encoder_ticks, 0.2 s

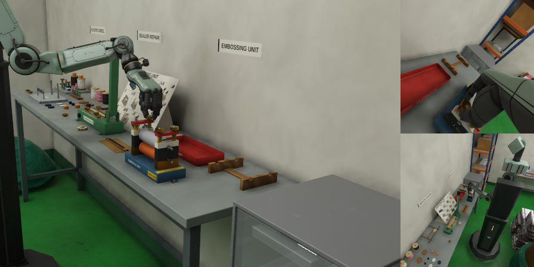R joints -69 17 87 -30 -82 54, 373 510 180, 0 0 -100, 97 23 0, 9, tips 20 36 148, 21 77 149, 8 53 87, -13 49 77. Torso joints 827. Base. Camera 1737 -220 534, -79 55 -26, 57 82 3
1263,2241,3038,1705,1114,2659,9,20,36,148,21,77,149,8,53,87,-13,49,77,827,0,0,2048

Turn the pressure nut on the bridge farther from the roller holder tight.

1262,2240,3041,1705,1112,2659,0,24,71,133,28,42,134,8,53,83,-13,49,73,828,0,0,2048
